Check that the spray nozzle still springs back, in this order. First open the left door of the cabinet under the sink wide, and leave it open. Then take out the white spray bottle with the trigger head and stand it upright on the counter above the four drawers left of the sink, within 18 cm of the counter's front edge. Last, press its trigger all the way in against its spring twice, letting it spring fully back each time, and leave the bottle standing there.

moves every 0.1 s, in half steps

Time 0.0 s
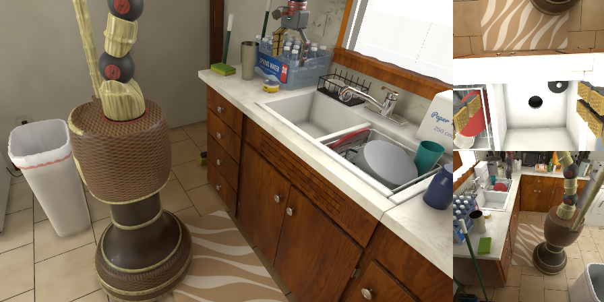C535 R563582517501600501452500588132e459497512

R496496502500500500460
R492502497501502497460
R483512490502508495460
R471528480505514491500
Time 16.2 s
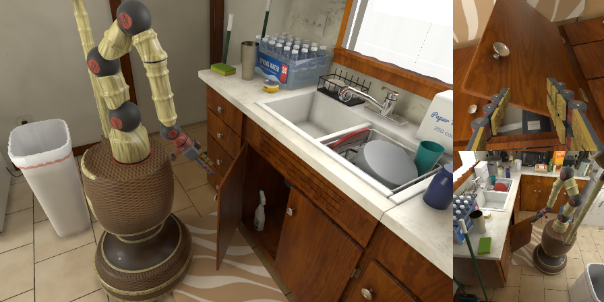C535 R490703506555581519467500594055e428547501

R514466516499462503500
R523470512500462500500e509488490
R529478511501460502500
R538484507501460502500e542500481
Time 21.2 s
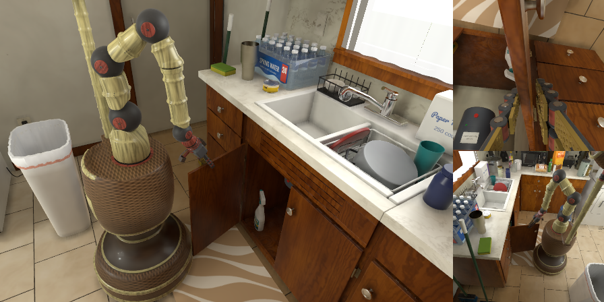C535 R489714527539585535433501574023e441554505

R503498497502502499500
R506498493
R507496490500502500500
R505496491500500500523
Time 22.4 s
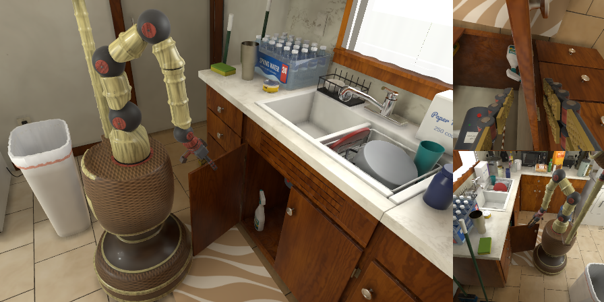C535 R491714525540585535434500575045e442554504

R498484501
R498466501502500499500
R501440502504500498500
R505420502505500496503e434450505
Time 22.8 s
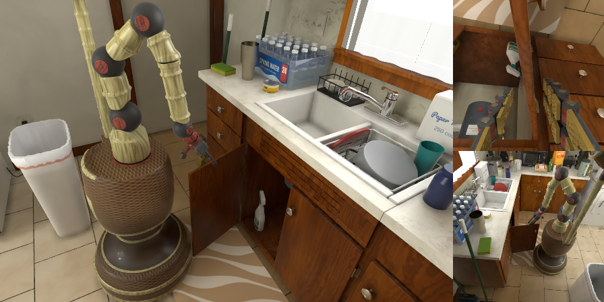C535 R491706526541584536434500575045e438549504

R527416488509502490500
R553428472513502485500e471480484
R576464450514502487500
R589500438511502491500
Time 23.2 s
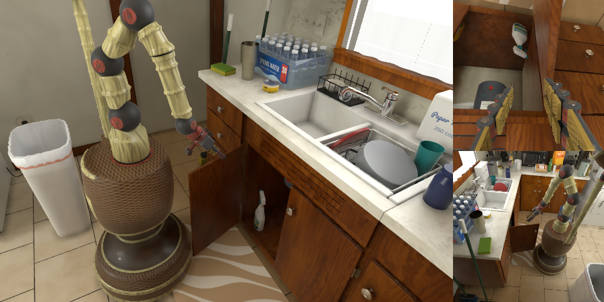C535 R502695519548577542435499576048e431544501

R591530435509502491500
R587546444507504490500
R579564456507506490500
R570578471506506489500
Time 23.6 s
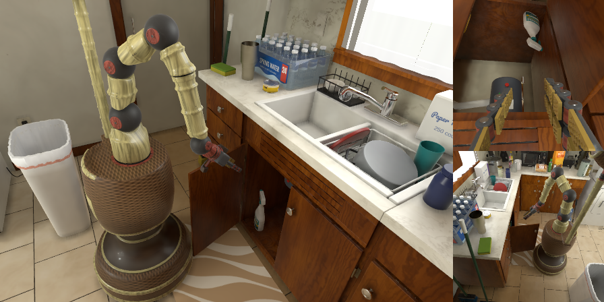C535 R520706508553572545436498577048e451555490

R560592488506506489500
R550598504505506491500
R541602514503506492500
R536604521503506492500
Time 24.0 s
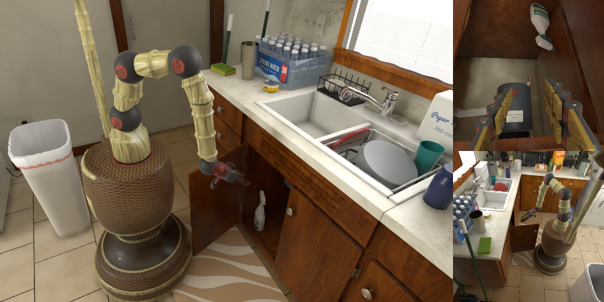C535 R531727509558567546439499579048e469576484

R530606528503504492500
R528606533504502494500
R526606534504498494500
R527606536502496495500
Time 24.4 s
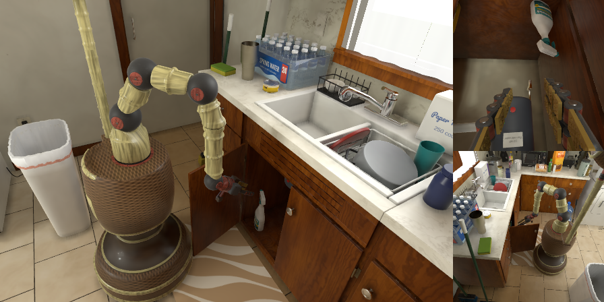C535 R538749515561563549438499578048e483599485

R526604539502492495500
R527604541502490495500
R525604541501488497500
R526602543501486497500
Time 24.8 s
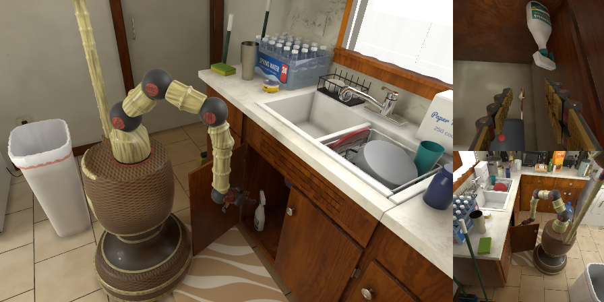C535 R544771523558560555432499573048e492623488

R526600543501484497500
R525602546501484497500
R523602547499484498500
R523602547499484498500
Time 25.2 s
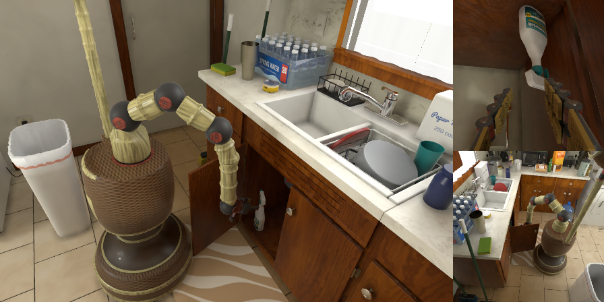C535 R550792533552559562424499564048e498646492

R522602545501486497500
R522602545501488497500
R518594540501492497500
R517582532503496497500
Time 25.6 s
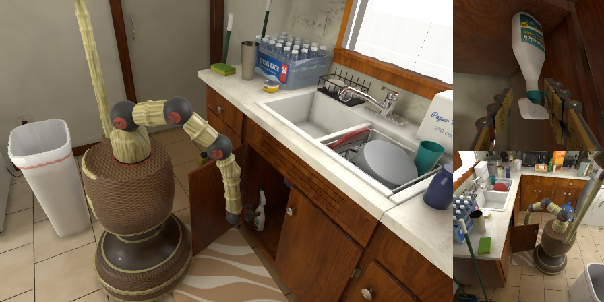C535 R555813541547557568418499558048e499669497

R510560522501498497500
R507540515501500497500
R503516507
hold
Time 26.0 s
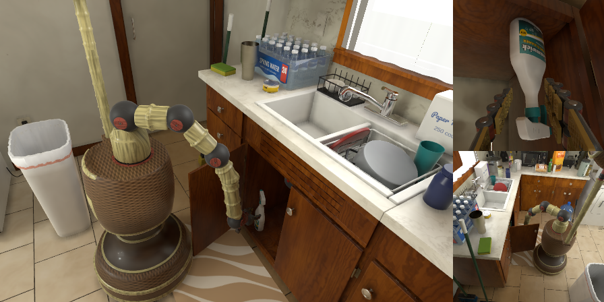C535 R556821544548555569418499557048e497682499

R501496502
hold
hold
hold
R508500512498496501500
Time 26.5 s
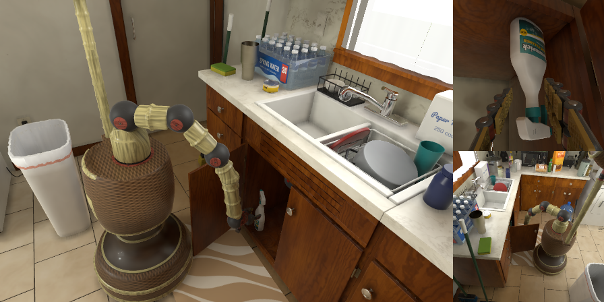C535 R557821544548555568418500558048e497681500

R519504527498492501500
R528506542498488501500
R531506550500488500500
R531504550499492498500
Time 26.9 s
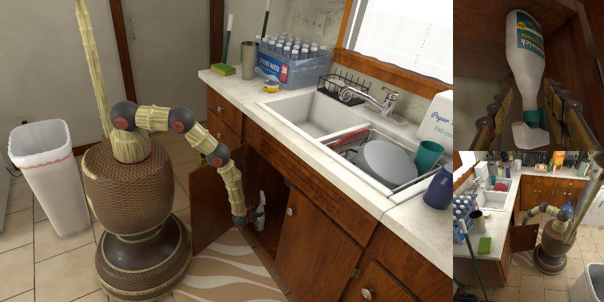C535 R562822552542556571414499551048e498685504

R527500545
R524496544
R525494541
R521498537
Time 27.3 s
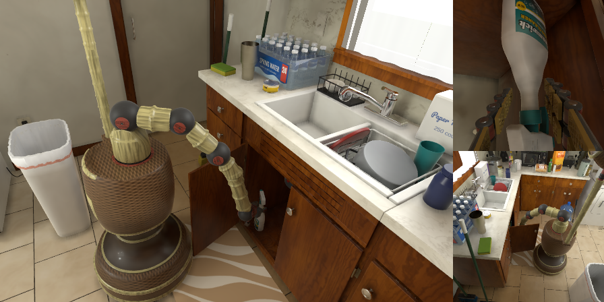C535 R568823561542556572414500550048e498688511

R515498528
R507496516
R502494505
hold
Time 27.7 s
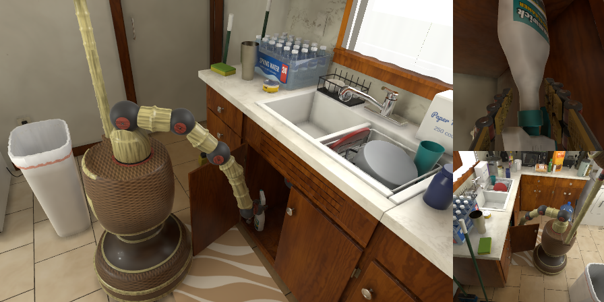C535 R570823565542556571414500550048e498689514

hold
hold
hold
R498496501500500500472
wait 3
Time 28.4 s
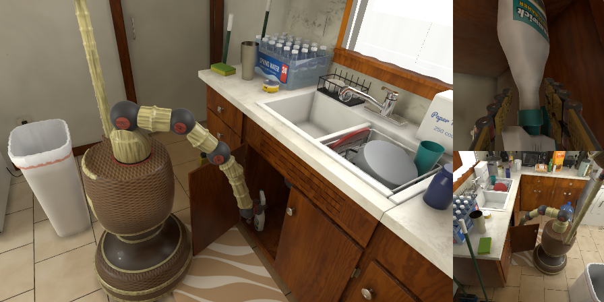C535 R570823565542556572414500550047e498689514

hold
hold
hold
hold
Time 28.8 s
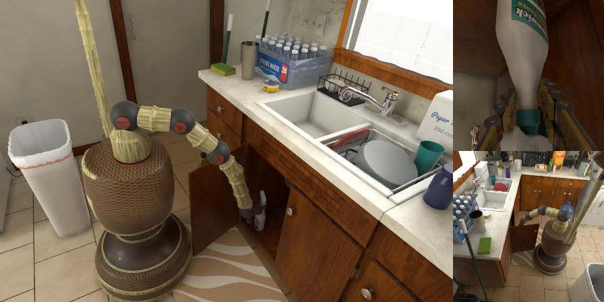C535 R570823565542556572414500550034e498689514

hold
hold
R499490498
R498474496
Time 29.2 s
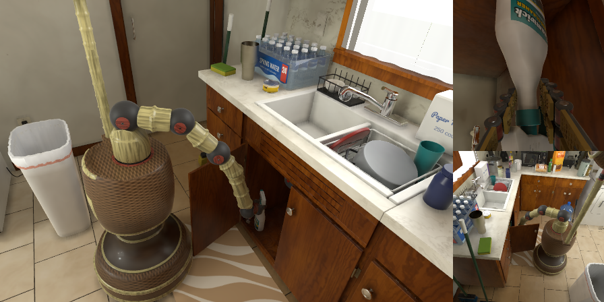C535 R569823565541556572414499550033e498688514

R496450491499498498500
R490426487
R482410480502496499500
R472398471501494497500
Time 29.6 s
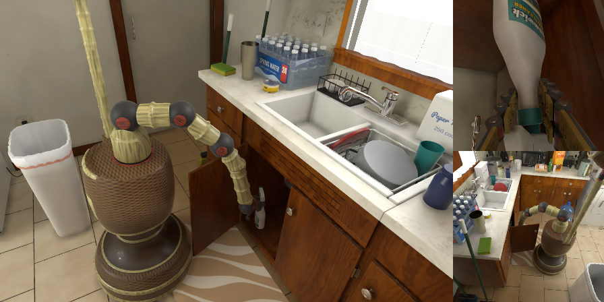C535 R567811562541557571413500550032e501674512

R465392465501492497500
R461390463502492499500
R459394462502490499500
R458394460504490498500
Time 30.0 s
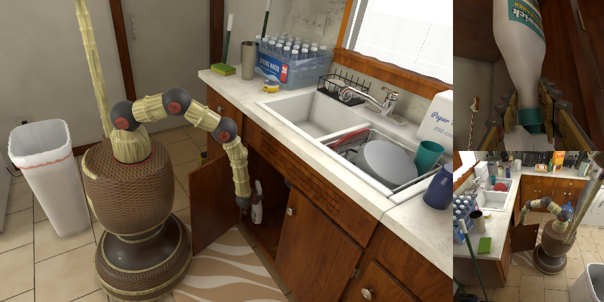C535 R559791554537558573411500546032e503651505

R458394460504490498500
R458394460502492499500
R459392462501492497500
R460392463503492497500
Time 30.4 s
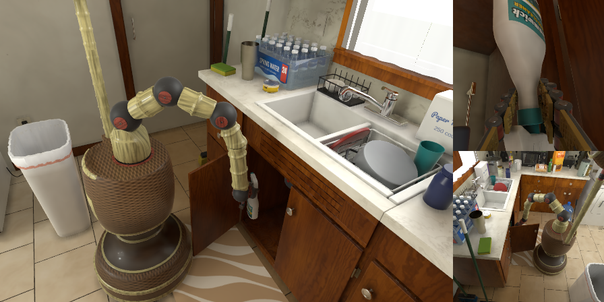C535 R550771546533558575409500541032e501630497

R462390464503492497500
R465390465502490499500
R466388467502490499500
R471386469504492498500
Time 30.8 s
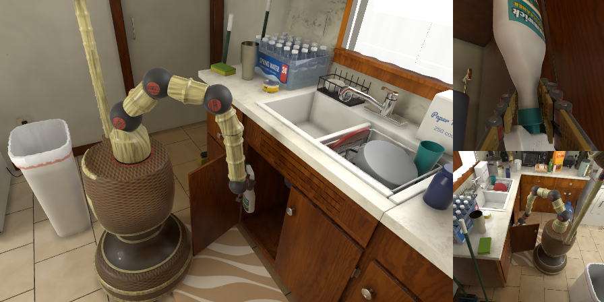C535 R542750539529557577407499536032e495609491

R475384469503492497500
R481382471501492497500
R485382476501492497500
R488382479
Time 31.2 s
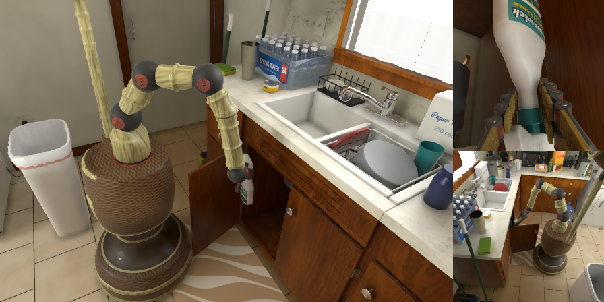C535 R538727533525557578405499531032e486589488

R491380480503494497500
R491378484501492497500
R492378488502492499500
R492378493502494499500
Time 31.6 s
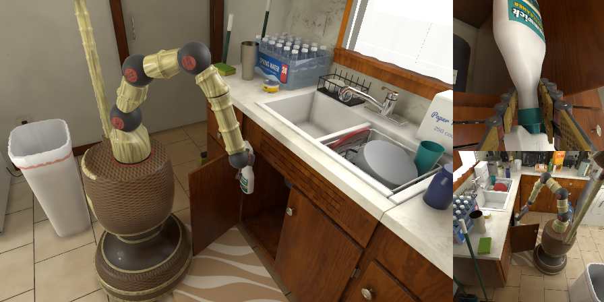C535 R536704529522557579404499527032e475572488

R491378495503494497500e439434514
R487376501503494497500e434438519
R485378505501494497500
R483378510501494497500
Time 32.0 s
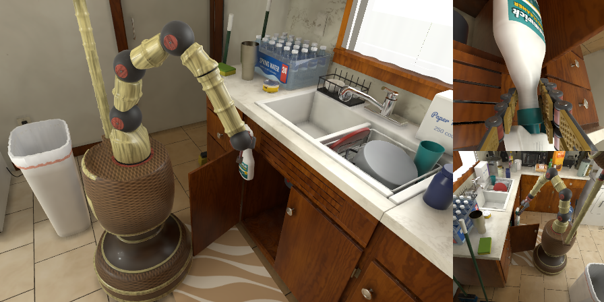C535 R534681529519557580403499524032e461557492

R481380515501492497500
R477380521
R475382527502492499500
R474384529501492497500
